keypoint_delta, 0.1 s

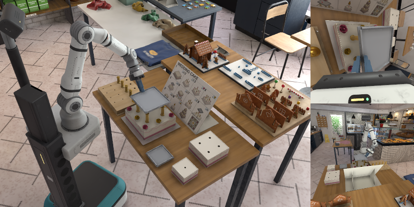R -75 1120 1403, 33 81 -49, 45 -59 -67, 11. Base. Camera 1330, 0 66 75, 100 -1 0

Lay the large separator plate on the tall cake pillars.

R501513500503492491493505506
